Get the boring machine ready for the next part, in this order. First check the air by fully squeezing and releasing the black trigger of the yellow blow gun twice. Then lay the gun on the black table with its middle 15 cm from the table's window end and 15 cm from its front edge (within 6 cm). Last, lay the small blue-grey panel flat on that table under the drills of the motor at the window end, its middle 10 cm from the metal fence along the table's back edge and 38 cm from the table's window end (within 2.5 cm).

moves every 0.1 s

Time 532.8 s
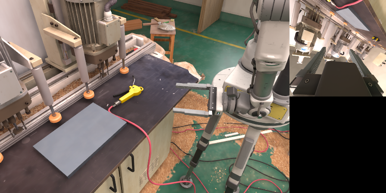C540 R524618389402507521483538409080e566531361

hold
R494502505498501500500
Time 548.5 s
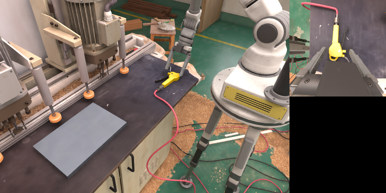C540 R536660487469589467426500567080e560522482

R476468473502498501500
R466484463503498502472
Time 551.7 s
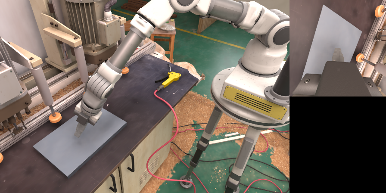C540 R438658381455589499415458532000e523546414

R497518503
R498516501
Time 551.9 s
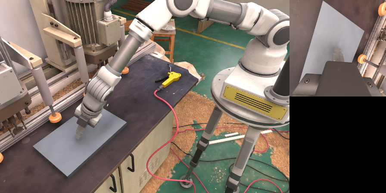C540 R437662382455589499415458532000e523549414

R500512500
R501509501
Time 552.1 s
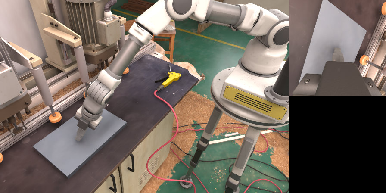C540 R438665382455589499415458532000e522551413

R503504507
R506504514
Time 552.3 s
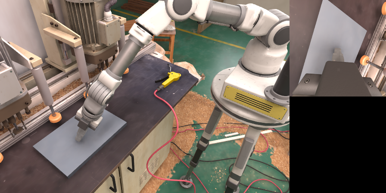C540 R438665382455589498415457532000e522551413

R511504525
R515504532
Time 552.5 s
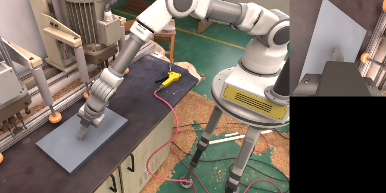C540 R439665387454589499415457532000e523548415

R519504540
R521504546
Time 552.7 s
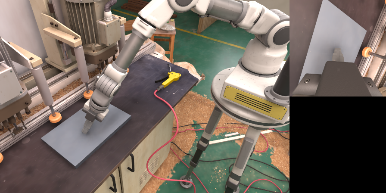C540 R443665393454589498415457532000e524544416

R522504551
R523504552
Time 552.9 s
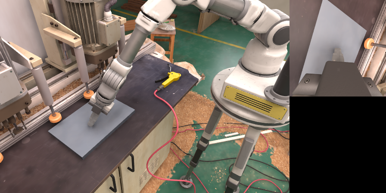C540 R446665403454589498415457532000e525540418

R524504553
R524504552
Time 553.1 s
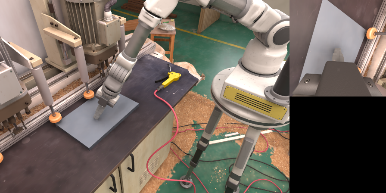C540 R451665413454589498415457532000e527537418

R524504551
R523504550e502497496
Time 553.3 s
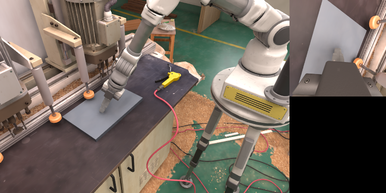C540 R455665422454589498415457532000e528535418

R522504548e501498499
R520504545e499500506
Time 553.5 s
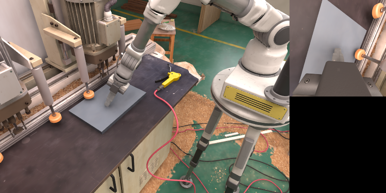C540 R459665431454589498415457532000e528534417

R518504541e498501512
R515504536e498501514
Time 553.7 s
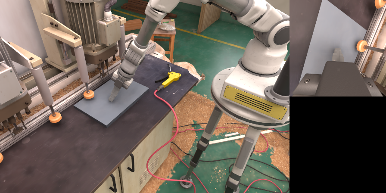C540 R462665439454589498415457532000e528534419

R510504530e498502515
R505504526
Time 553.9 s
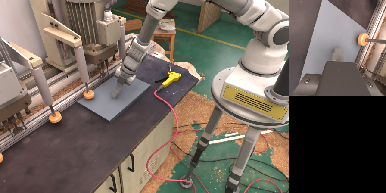C540 R464665445454589498415457532000e528534422

R501504521
R499504515
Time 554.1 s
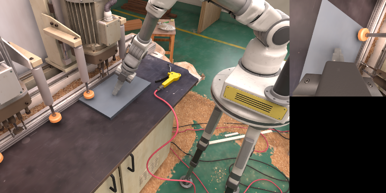C540 R464665449454589498415457532000e528534425

R499504509
hold
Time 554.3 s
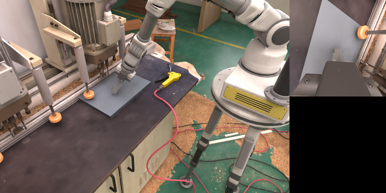C540 R464665450455589498415458532000e528534427

hold
hold
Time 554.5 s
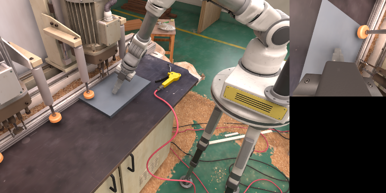C540 R464665451455589498415458532000e527534427

R500493502
R502483502501500500532
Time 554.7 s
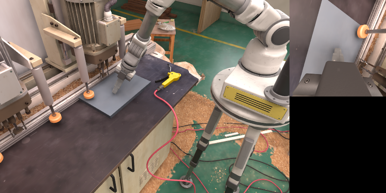C540 R464663451455589499415458532000e528534427

R509471497
R519467491500500500540
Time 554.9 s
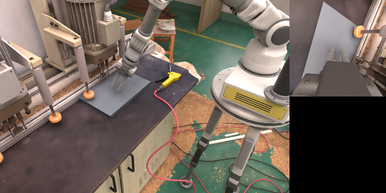C540 R466657450455589499415457532029e531529427

R527468487500500500540
R531473487500500499540
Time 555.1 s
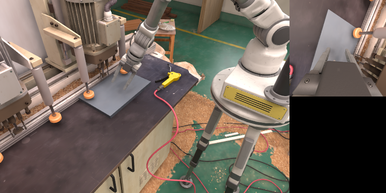C540 R472651448455589499415457532058e535522426

R529478487500500499529
R525482490
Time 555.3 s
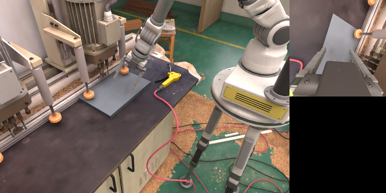C540 R478647445455589499415458532080e540516424

R519487492
R514491494
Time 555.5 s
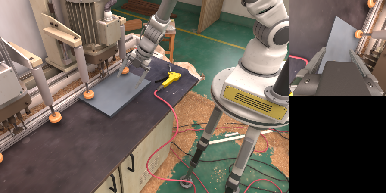C540 R481644444455589499415458532080e543513422

R507495497
hold
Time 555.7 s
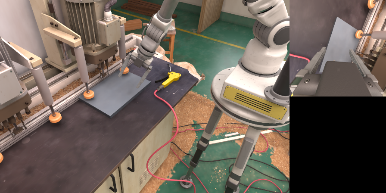C540 R482643443455589499415458532080e545511422

hold
R500501500
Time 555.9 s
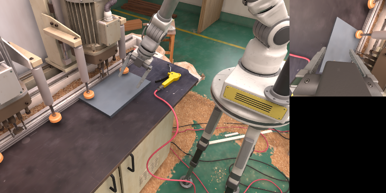C540 R482643443455589499415458532080e545511422

hold
hold
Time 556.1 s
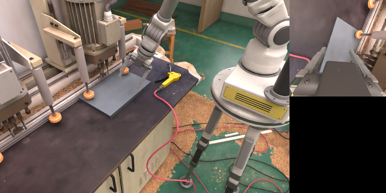C540 R482643443455589499415458532080e545511422

hold
hold
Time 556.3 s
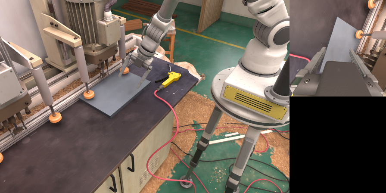C540 R482643443455589499415458532080e545511422

hold
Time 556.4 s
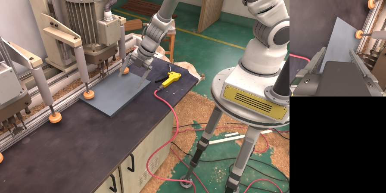C540 R482643443455589499415458532080e545511422

hold
hold
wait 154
done
